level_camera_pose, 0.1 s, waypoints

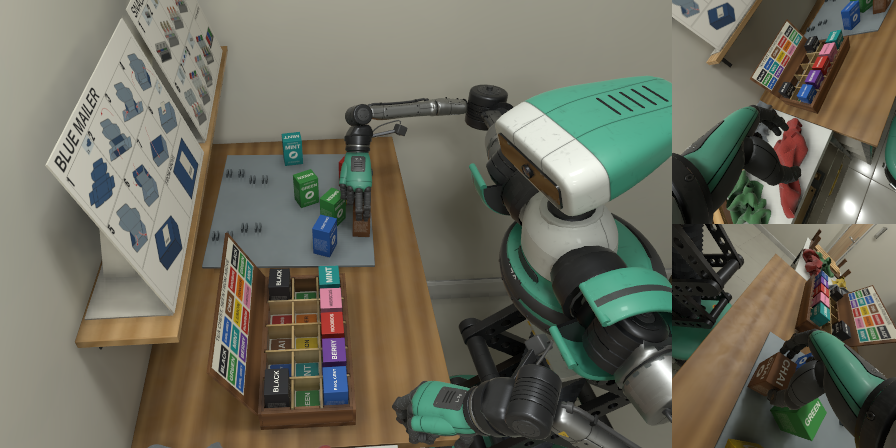R 58 935 1084, 0 100 0, -5 0 -100, 60, tips 15 10 124, 24 86 125, 6 85 125, -10 40 66, -21 39 59. L 136 783 411, 0 100 0, 85 0 -53, 60, tips 15 -9 125, 24 -84 126, 6 -84 125, -10 -40 66, -21 -39 59. Base. Camera 1026, -1 68 74, 100 1 0
R514734521500600500495500400060t500500500i500500500m500500500r500500500l500500500 L534696353500600500585500447060t500500500i500500500m500500500r500500500l500500500 B500500500

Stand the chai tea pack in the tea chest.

R514734521500600501496501400056t500503500i500496500m500496500 Lm500501500r500500499
